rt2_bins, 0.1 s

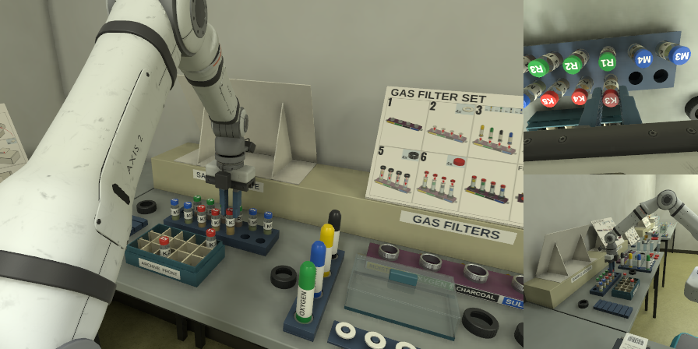R 607 276 85, 0 1 -100, 22 -98 0, 21. Camera 42 -227 486, 75 54 -37, 60 -80 3

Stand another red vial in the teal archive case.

0 127 129 144 128 128 128 255
